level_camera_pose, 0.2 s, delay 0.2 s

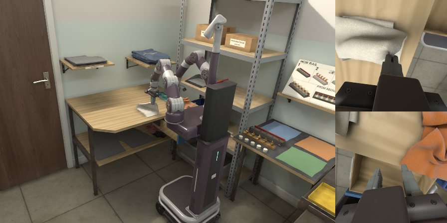R 105 827 1975, -6 100 6, 37 -4 93, 44. L -77 837 1902, -4 100 4, 62 6 -78, 3. Base. Camera 1744, 3 43 90, 100 -6 0
R526707744494600506537496593044 L481709725496600504562506422003 B500500500

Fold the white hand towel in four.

R526707744495600507537496593044 L474718719497600505562506422000
